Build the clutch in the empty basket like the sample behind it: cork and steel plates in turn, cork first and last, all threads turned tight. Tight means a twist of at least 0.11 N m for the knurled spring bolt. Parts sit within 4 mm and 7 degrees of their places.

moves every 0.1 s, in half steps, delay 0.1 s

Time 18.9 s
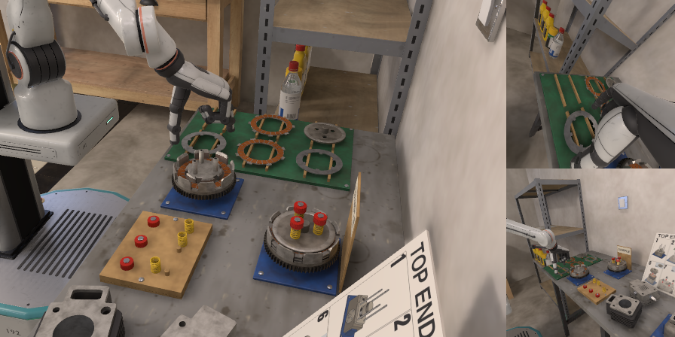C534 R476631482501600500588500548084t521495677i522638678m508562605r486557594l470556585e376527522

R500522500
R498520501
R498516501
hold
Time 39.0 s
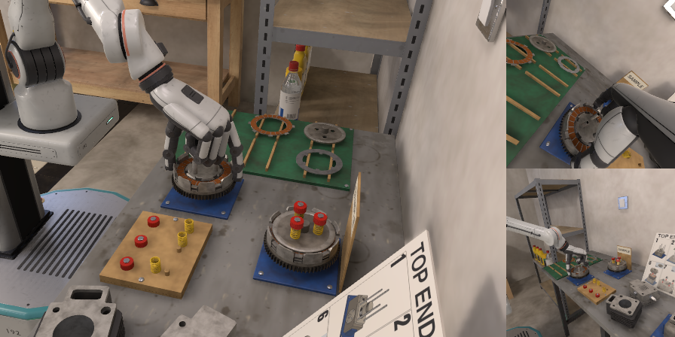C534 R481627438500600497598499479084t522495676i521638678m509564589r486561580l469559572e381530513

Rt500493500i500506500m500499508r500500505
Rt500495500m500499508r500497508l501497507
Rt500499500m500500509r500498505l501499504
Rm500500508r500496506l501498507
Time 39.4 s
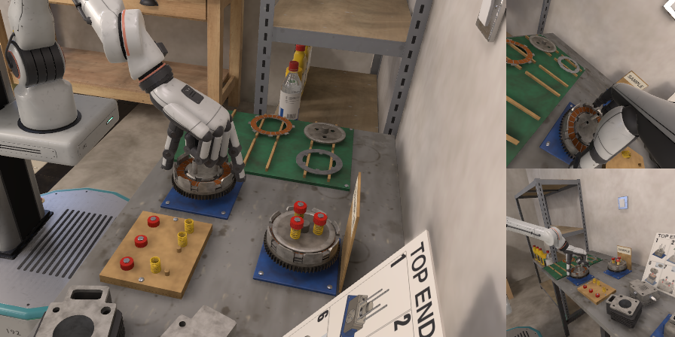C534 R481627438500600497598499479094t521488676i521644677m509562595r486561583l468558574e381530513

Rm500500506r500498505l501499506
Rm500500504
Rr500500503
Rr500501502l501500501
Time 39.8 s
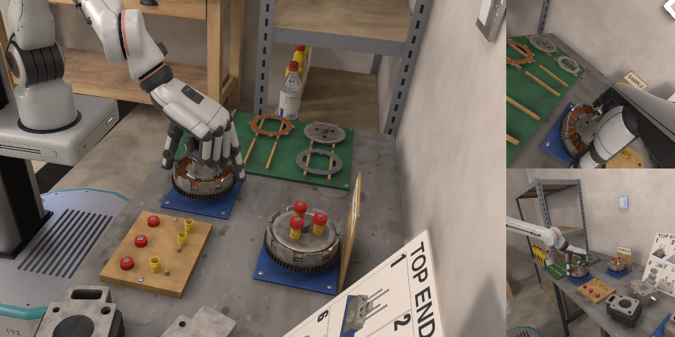C534 R481627438500600497598499479094t521489676i521644677m509562605r486556592l469555584e381530513

R498496501t500504500i500495500
R498482501t500503501i500496501
R501460502t500507502i500493502m500500498r500500498l500500499
R506432503t500502500i500499500m499500500r500500501l500500501
R514414508t500504501i500495501m500500499r500500499l500500499
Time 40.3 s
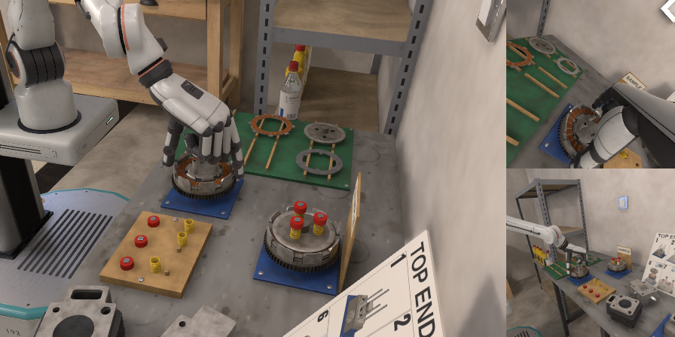C534 R481623438500600497598499479088t522492677i521640679m509562605r486557593l470555584e380530514

R537416518500504500500t500507501i500493501m500500496r500501496l500501497
R563436527500508500500t500511502i500489502r500500496l501501496
R585470538500510500500t500509501m500500495r500500496l501501496
R596494546502512499500m500500496r500500496l501501497
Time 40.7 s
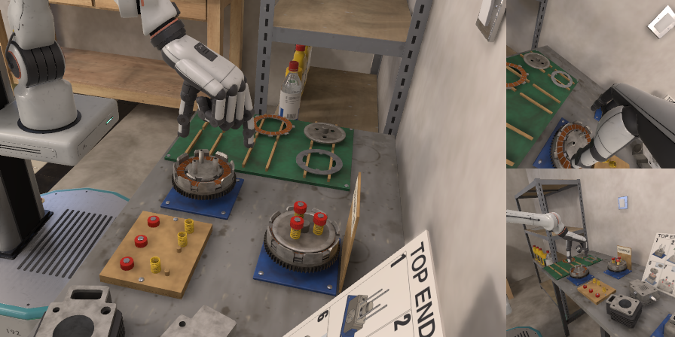C534 R489607441500600497597499475074t522501679i521630680m509562601r486558590l470556581e381529516

R602508549502512499500t500489497i500511497m500500506r500500505l500499504
R603512547501512497500t500490498i500511498m500500507
R603514547501512497500t500498499i500502499m500500503r500500503l500499502
R601514548501512497500t500498499i500502499m500500501r500500501l500500501
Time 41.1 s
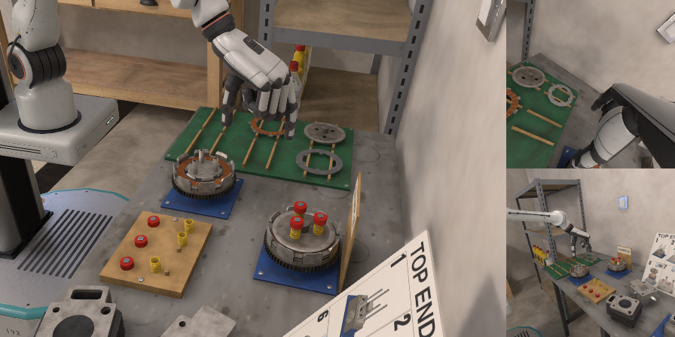C534 R510608451499600499594500467081t522497677i521636679m509562604r486557592l470556583e392533515

R598516547501512497500i500502499
R598522547501512497500
R592540543501510497500
R579558537500510496500
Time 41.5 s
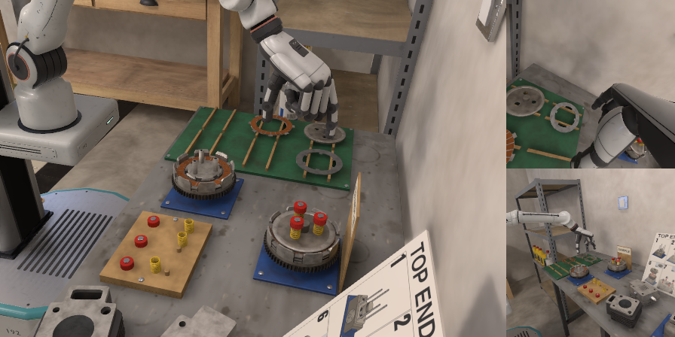C534 R532611461499600500591501458083t521495676i521637678m509562605r486557593l470556584e407541514

R552570524
R528568514498502496500
R509552504499502498500
R501532502
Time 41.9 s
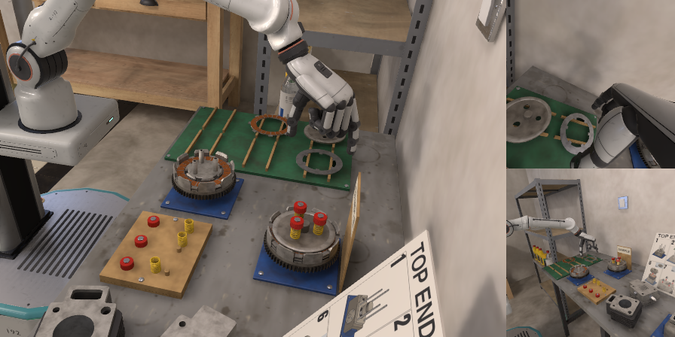C534 R544625467500600500588500453084t521495676i521638678m509562605r486557593l470556584e417548514

R497516499
R497508499
hold
hold
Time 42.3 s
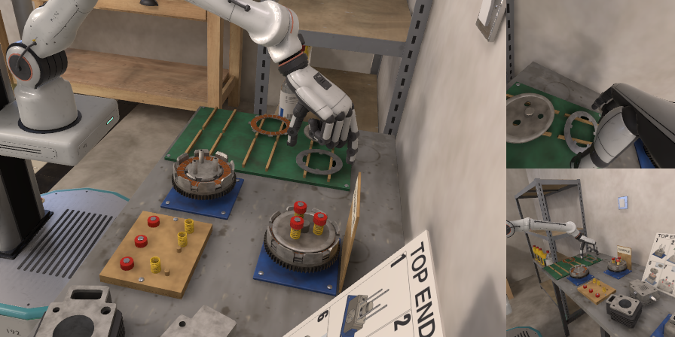C534 R545630467500600500588500453084t521495676i521638678m509562605r486557593l470556584e417549514

hold
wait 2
R500508500
R499520498
R499526498
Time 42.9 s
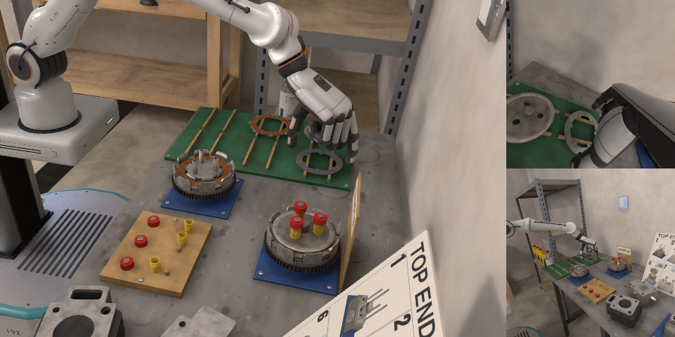C534 R545632467500600500588500453084t521495676i521638678m509562605r486557593l470556584e418549514

R499522498
R500516500
R498512501
R498506501
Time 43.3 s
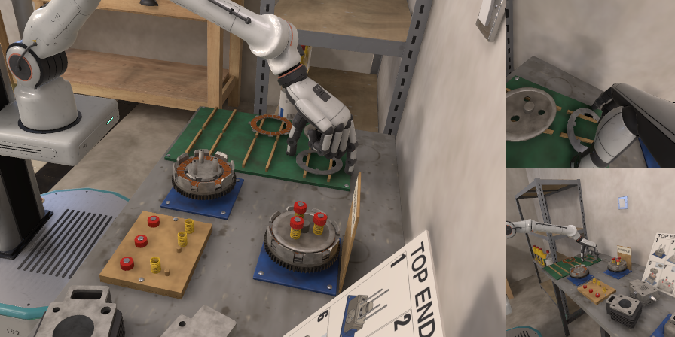C534 R545636467500600500588500453084t521495676i521638678m509562605r486557593l470556584e419550513

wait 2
R497502499
hold
R498504501499500498500
Rt499500501
hold
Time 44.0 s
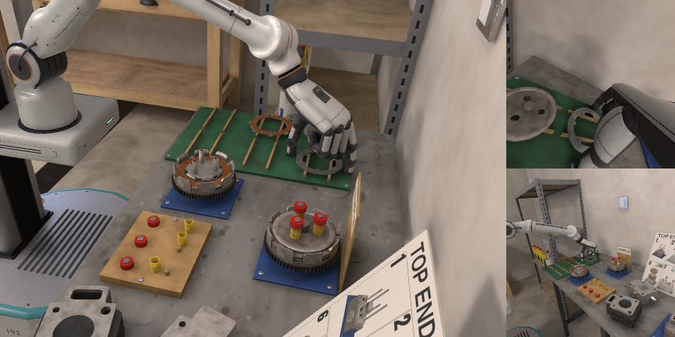C534 R545637467500600500588500453084t521495676i521638678m509562605r486557593l470556584e419550513

hold
Rt500501500i500497500
Rt500502499i500495500
Ri500495500
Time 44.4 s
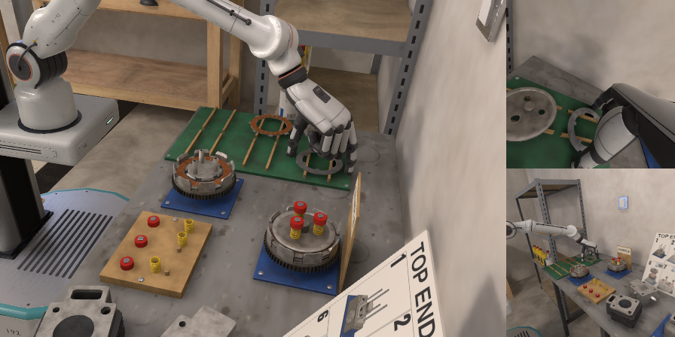C534 R545637467500600500588500453083t521495677i521637678m509562605r486557593l470556584e419550513

Rt500504500i500494500
Rt500507500i500493500
Rt500508501i500493501
R497504499i500492501
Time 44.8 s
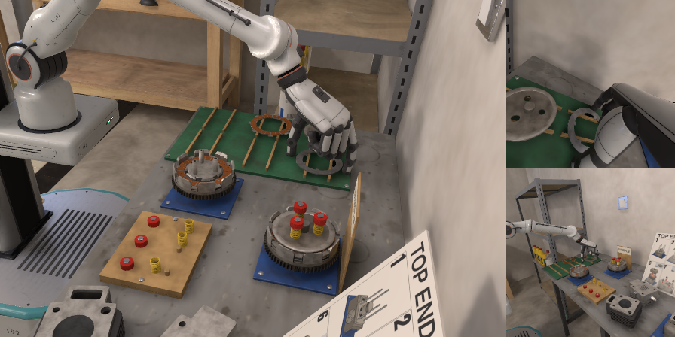C534 R545637467500600500588500453081t521495676i521632677m509562605r486557593l470556584e419550513

Rt500508501
Ri500495500
Ri500496500
Rt500506500i500495500
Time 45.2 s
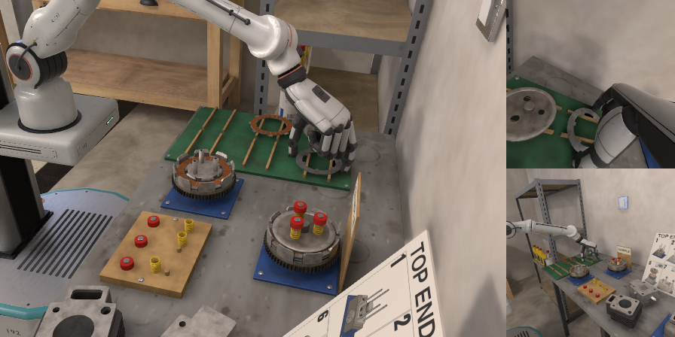C534 R545637467500600500588499453073t521500676i521627678m509562605r486557593l470556584e419550513

Ri500495500
Rt500506500i500495500
Rt500503500i500499500
Rt501507501i501495501m500500499r500500499l501500499
Rt500512501i501490500m500500495r500500496l501501496
Rt500515501i501488500
Rm500500495r500500496l501501496
